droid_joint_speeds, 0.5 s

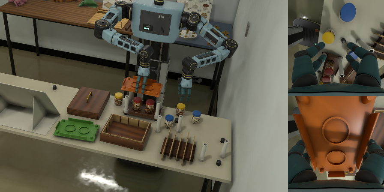R joints 83 14 -98 92 83 -81 79, 426 15 199, -1 -1 -100, 100 0 -1, 112, tips 19 -77 124, 19 79 123, -19 78 123, -19 -77 124. L joints 48 65 -64 116 -111 85 65, 409 267 166, 0 0 -100, 96 29 0, 53, tips 19 35 131, 19 -35 131, -19 -34 131, -19 35 131. Torso joints 799. Base. Camera 2051 293 1247, -82 -13 -56, -22 97 9

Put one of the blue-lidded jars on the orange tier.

[-0.05, -0.08, -0.03, -0.09, -0.04, 0.04, 0.00, 0.00, 0.000, 0.000, 0.000, 0.000, 0.000, 0.000, 0.000, 0.000, 0.000, 0.000, 0.000, 0.000, -0.16, 0.19, 0.00, -0.35, 0.09, -0.33, -0.48, 0.52, 0.000, 0.000, 0.000, 0.000, 0.000, 0.000, 0.000, 0.000, 0.000, 0.000, 0.000, 0.000, 0.000, 0.000, 0.000, 0.000]
